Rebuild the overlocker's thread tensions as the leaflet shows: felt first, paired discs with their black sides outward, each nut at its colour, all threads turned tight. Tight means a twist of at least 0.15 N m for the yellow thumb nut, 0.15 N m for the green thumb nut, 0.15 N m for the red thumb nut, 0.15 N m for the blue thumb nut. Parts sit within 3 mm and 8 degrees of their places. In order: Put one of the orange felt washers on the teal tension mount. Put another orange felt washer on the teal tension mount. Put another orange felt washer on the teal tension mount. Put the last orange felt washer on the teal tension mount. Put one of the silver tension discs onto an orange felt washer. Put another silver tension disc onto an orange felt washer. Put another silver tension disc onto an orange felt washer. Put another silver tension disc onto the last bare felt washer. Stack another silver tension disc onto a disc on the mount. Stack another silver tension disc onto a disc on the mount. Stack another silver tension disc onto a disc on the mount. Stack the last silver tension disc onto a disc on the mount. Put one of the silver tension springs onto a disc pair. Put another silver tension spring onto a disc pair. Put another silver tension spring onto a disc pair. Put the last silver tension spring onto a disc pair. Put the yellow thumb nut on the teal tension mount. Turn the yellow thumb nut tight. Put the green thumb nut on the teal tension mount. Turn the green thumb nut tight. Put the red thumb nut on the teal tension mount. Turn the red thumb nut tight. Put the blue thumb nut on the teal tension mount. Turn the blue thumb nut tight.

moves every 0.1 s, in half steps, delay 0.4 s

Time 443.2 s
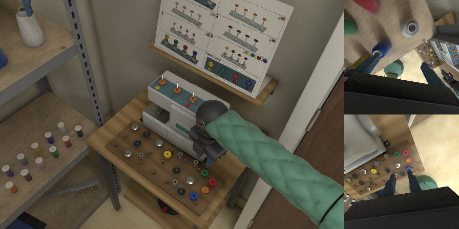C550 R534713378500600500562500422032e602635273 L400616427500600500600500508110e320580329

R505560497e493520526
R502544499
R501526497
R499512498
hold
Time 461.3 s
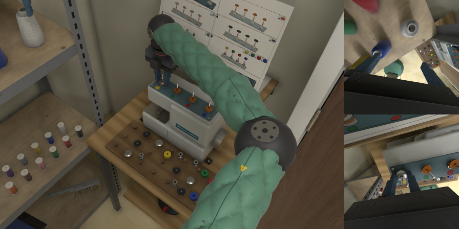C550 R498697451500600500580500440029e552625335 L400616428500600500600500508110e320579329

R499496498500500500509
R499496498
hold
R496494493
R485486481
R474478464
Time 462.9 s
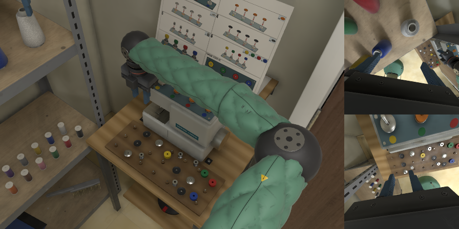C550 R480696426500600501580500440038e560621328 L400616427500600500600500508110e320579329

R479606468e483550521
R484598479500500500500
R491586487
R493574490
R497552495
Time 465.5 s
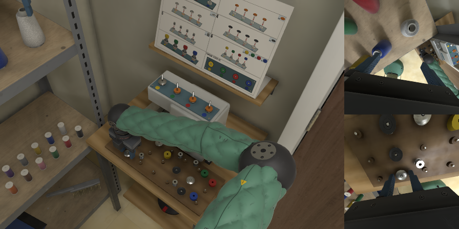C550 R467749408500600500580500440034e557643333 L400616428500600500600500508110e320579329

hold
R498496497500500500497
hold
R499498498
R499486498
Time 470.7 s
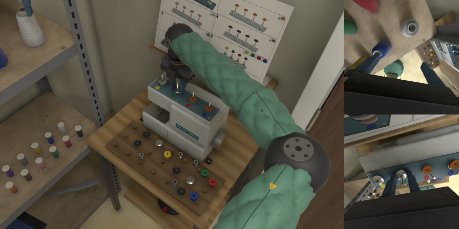C550 R512697441500600500580500440029e564624325 L400616428500600500600500508110e320579329

R491490487
R480482473
R463476450
R444474427
R438490416e511494488
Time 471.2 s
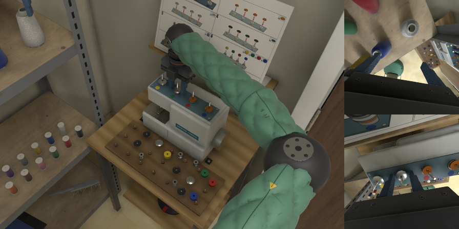C550 R512697441500600500580500440038e564625325 L400616428500600500600500508110e320579329

R436518418
R449556433
R466588455
R483608478e489544519
R495610496500500500500e482548527
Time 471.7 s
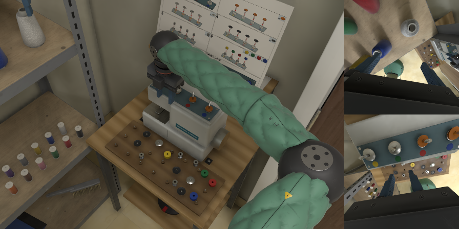C550 R500694425500600500580500440038e569622320 L400616427500600500600500508110e320579329

R502610503e478550529
R506606506e475550531
R507596507e475548528
R506580508e478546524
R503562505e476540525
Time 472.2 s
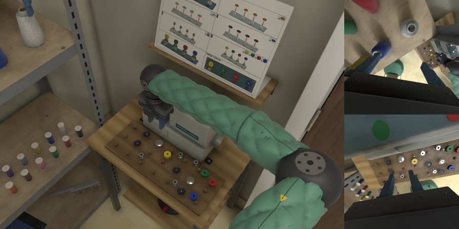C550 R494719418500600500580500440038e570630320 L400616428500600500600500508110e320580329

R502546503e478528522
R502528499
R499510498
R499500498
hold
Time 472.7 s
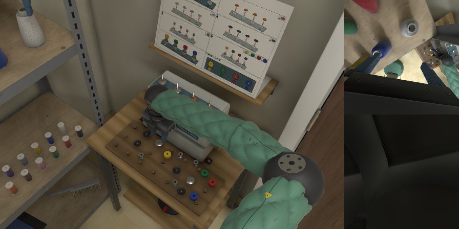C550 R496741420500600500580500440038e567639324 L400616428500600500600500508110e320579329

hold
R499506498
R496516498
R496522498
R498522497
hold
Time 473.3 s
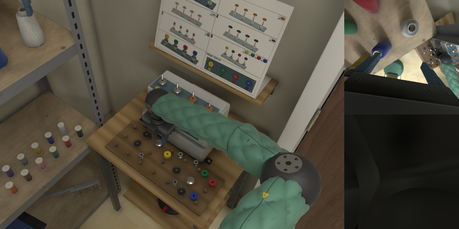C550 R496744420500600500580500440038e567641325 L400616428500600500600500508110e320579329

R499500498
hold
hold
R498496497500500500497
hold
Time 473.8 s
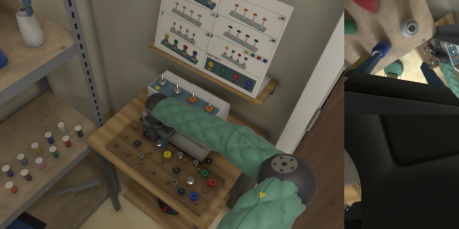C550 R496749420500600500580500440038e566644326 L400616428500600500600500508110e320579329

hold
R499496498500500500497
hold
R499496498500500500497
hold
R499496498502500499497
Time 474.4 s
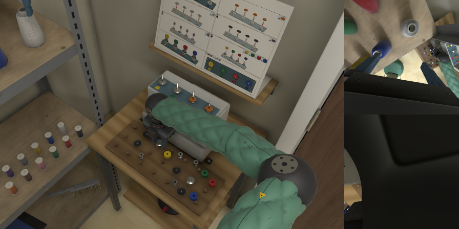C550 R496749420500600500580500440035e566644326 L400616428500600500600500508110e320579329

hold
hold
R498494497
R498478497
R499456498
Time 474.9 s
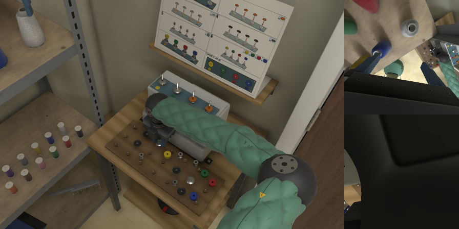C550 R496749420500600500580500440029e566644326 L400616428500600500600500508110e320579329

R501426494e498476501
R505404489e506468494
R508390487e509464489
R513390487e512466485
R514390486e510468486
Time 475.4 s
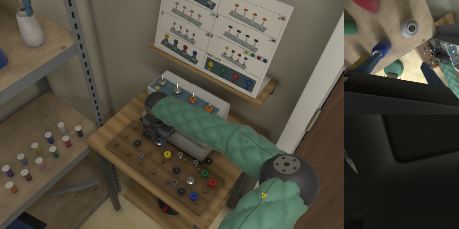C550 R496746420500600501580500440029e567642325 L400616428500600500600500508110e320579329

R519390490e508470487
R521392491e507470488
R526392492e505472489
R532394498e505476489
R538400504e499478496
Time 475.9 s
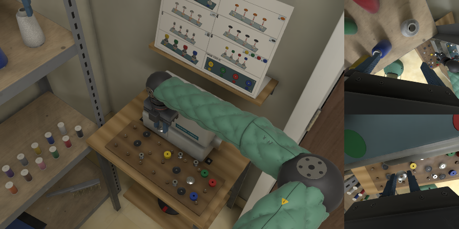C550 R499719418500600501580500440029e573631318 L400616427500600500600500508110e320580329

R549404516e498478497
R555418526e492482506
R561446539e486490514
R560482544
R548508540
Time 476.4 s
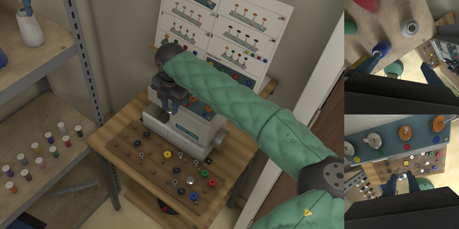C550 R507693417500600501580500440029e577623312 L400616428500600500600500508110e320579329

R535520535
R520520523
R512512514
R502504503
hold
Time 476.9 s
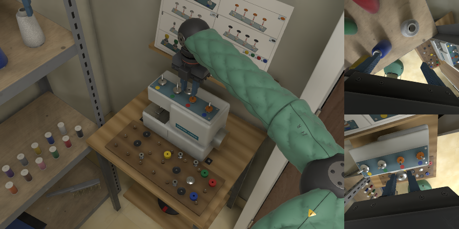C550 R522683427500600500580500440029e576620312 L400616428500600500600500508110e320580329

R498496497
hold
R499498498500500500493
R499500498
R499502496
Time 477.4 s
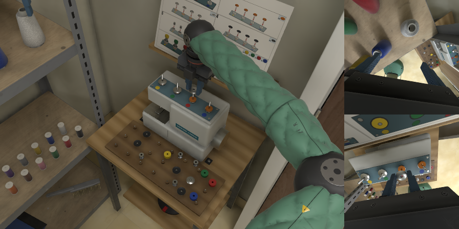C550 R525686431500600500580500440029e575622314 L400616428500600500600500508110e320579329

R499504496
R498508497
hold
hold
R499496498
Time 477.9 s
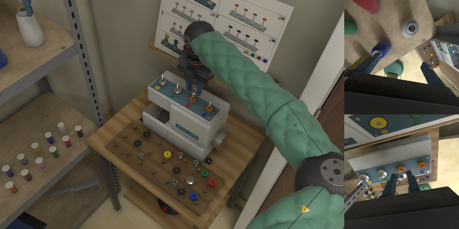C550 R525687431500600500580500440029e575622314 L400616428500600500600500508110e320579329

hold
R499498498
R499514498
R499532498
R498538497e486516519
R498528497
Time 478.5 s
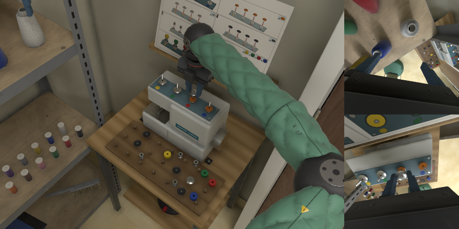C550 R525689431500600500580500440029e575623314 L400616428500600500600500508110e320579329

R498512497
hold
hold
hold
R499496498500500500510
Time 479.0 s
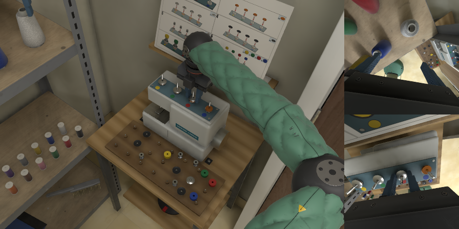C550 R525697431500600500580500440029e575625314 L400616428500600500600500508110e320580329

R499496498500500500509
hold
hold
R495494496
R485486481
R475478462
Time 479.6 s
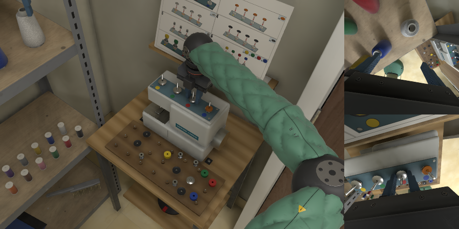C550 R525697431500600500580500440032e575625314 L400616428500600500600500508110e320580329

R465474432
R460476407e525496469
R469490391e535502455
R484508388e537512451
R498536391e540526447
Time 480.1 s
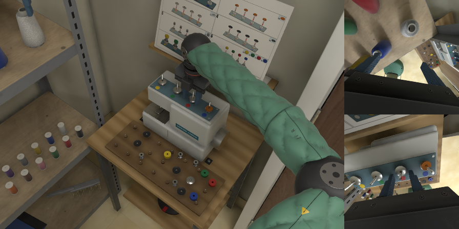C550 R522695428500600500580500440038e577625312 L400616428500600500600500508110e320580329

R507554397e536530450
R517572412
R521584424
R522594440
R521602452e512532482
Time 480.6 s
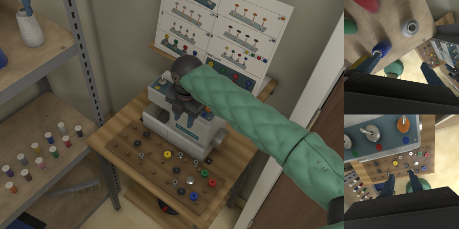C550 R517696402500600501580500440038e589626297 L400616427500600500600500508110e320580329

R517604467e501530502
R514600481e496528512
R511590491e492524520
R507572496e488516525
R502552496
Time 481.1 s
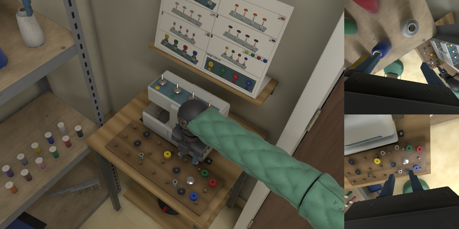C550 R522716385500600500580500440038e597635285 L400616428500600500600500508110e320580329

R501536497
R499518498
R499506498
hold
hold
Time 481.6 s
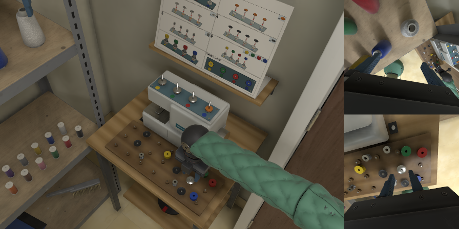C550 R525741381500600500580500440038e596640286 L400616428500600500600500508110e320580329

R499506498
R496516498
R496522498
R499520498
R499512498
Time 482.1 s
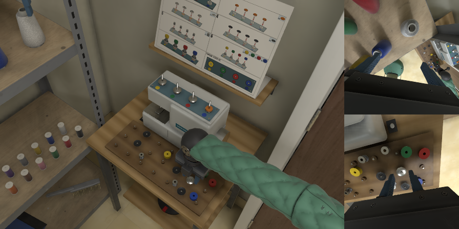C550 R525744381500600500580500440038e596641287 L400616428500600500600500508110e320580329

hold
hold
hold
R499496498500500500497
hold
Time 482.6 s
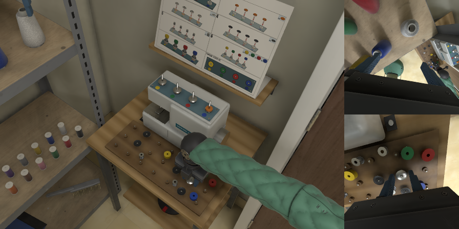C550 R525749382500600500580500440038e595643288 L400616428500600500600500508110e320580329

R499498498500500500497
hold
R498496497500500500497
hold
R499496498500500500497
R499496498
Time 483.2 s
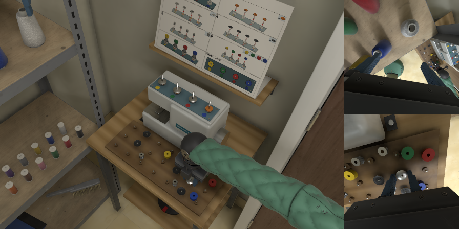C550 R525749382500600500580500440031e595643288 L400616428500600500600500508110e320580329

R499486498
R499466498
R496436501
R494406502e498476501
R492390506e498470501
R492382513e496470505
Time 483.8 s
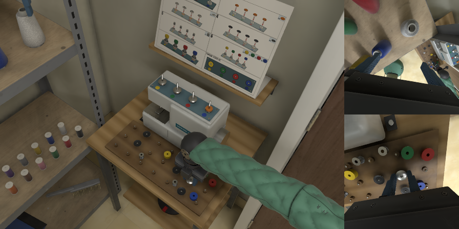C550 R525748381500600500580500440029e595643288 L400616428500600500600500508110e320580329

R492386517e492474513
R495386522
R498388530
R501390535
R507392543e479464533
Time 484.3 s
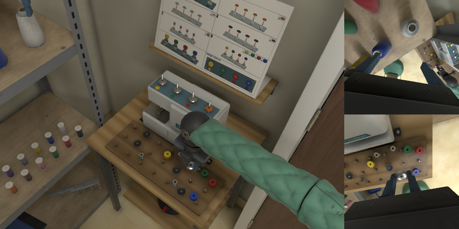C550 R524726383500600500580500440029e597637285 L400616427500600500600500508110e320580329

R513398552
R519408562
R527420573
R535444578
R540472579e460482560
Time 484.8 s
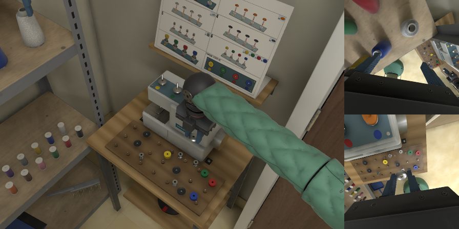C550 R524696393500600500580500440029e595630287 L400616428500600500600500508110e320580329

R539498570
R535514556
R524522537
R515518523
R507508510
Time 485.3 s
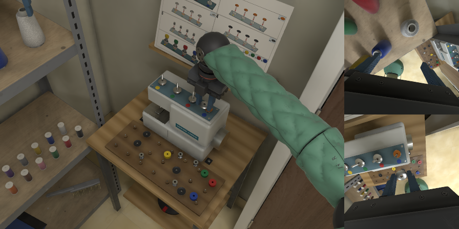C550 R533682413499600499580500440029e588623297 L400616428500600500600500508110e320580329

R503502501
hold
hold
hold
R498500497500500500493
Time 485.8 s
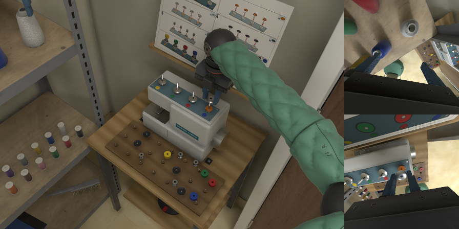C550 R538686421500600500580500440029e585624302 L400616428500600500600500508110e320580329

R497502495
R497506495
R498506497
R498504497
hold
hold
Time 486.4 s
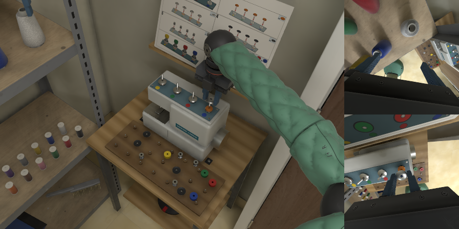C550 R538687421500600500580500440029e585624302 L400616428500600500600500508110e320580329

hold
R499516498
R499534498
R498538497
R498528497
R499512498
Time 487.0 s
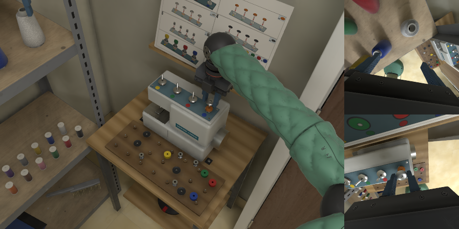C550 R538689421500600500580500440029e585625302 L400616428500600500600500508110e320580329

Re486496519
R498496497
hold
R498496497502500499510
R499496498500500500509
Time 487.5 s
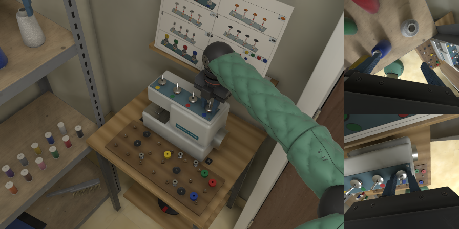C550 R538697421500600500580500440029e585628303 L400616428500600500600500508110e320580329

hold
hold
R495494496
R486486483
R472480468
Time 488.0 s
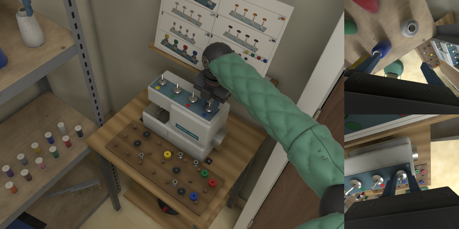C550 R538697421500600500580500440034e585627303 L400616428500600500600500508110e320580329

R444474455
R420476452
R402488464e478490529
R394504484
R390520503
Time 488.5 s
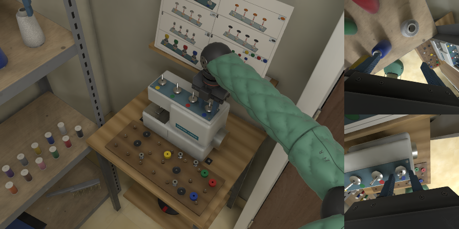C550 R535695418500600500580500440038e586626301 L400616428500600500600500508110e320580329

R398534517
R407548526e438510577
R416556532e434512577
R424566533
R433576537
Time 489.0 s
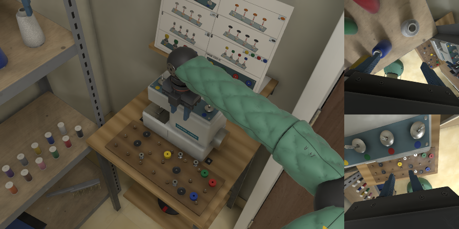C550 R511695412500600500580500440038e581624307 L400616428500600500600500508110e320580329

R448584537
R458592538e439544560
R472592533e445546551
R483588528e450552545
R493580519e463552531
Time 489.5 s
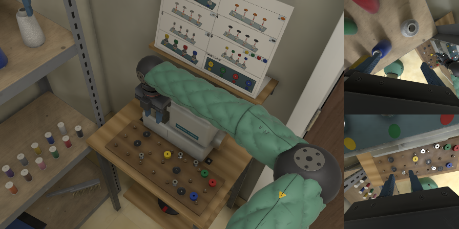C550 R490711420500600499580500440038e568628323 L400616428500600500600500508110e320579329

R498566511e469542525
R501548504
R498532501
R500518500
hold
